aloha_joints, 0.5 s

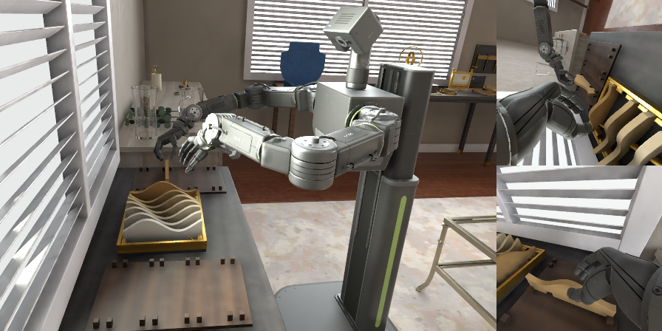R joints 78 57 -89 80 111 -31 21, 645 -237 850, -1 64 -77, 100 1 0, 24, tips 13 21 104, 18 58 105, 3 57 105, -11 58 102, -23 59 92. L joints 87 42 -86 105 82 -43 -39, 577 40 921, 55 -5 -83, 6 100 -2, 26, tips 13 -20 105, 18 -59 105, 3 -59 105, -11 -59 102, -23 -60 92. Torso joints 615. Base. Camera 619 1086 1331, -19 -91 -36, -98 18 6
[1.522, 0.727, -1.506, 1.829, 1.425, -0.744, -0.686, 0.32, 0.013, -0.020, 0.105, 0.018, -0.059, 0.105, 0.003, -0.059, 0.105, -0.011, -0.059, 0.102, -0.023, -0.060, 0.092, 1.367, 0.988, -1.559, 1.404, 1.939, -0.539, 0.360, 0.29, 0.013, 0.021, 0.104, 0.018, 0.058, 0.105, 0.003, 0.057, 0.105, -0.011, 0.058, 0.102, -0.023, 0.059, 0.092, 0.615, 0.000, 0.000, 0.000]

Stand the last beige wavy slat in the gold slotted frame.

[1.522, 0.727, -1.506, 1.829, 1.424, -0.744, -0.685, 0.33, 0.012, -0.019, 0.104, 0.018, -0.059, 0.105, 0.003, -0.059, 0.105, -0.011, -0.059, 0.103, -0.023, -0.061, 0.092, 1.327, 0.977, -1.549, 1.386, 1.946, -0.515, 0.330, 0.07, 0.013, 0.029, 0.104, 0.018, 0.047, 0.105, 0.003, 0.046, 0.106, -0.011, 0.048, 0.102, -0.023, 0.048, 0.092, 0.615, 0.000, 0.000, 0.000]
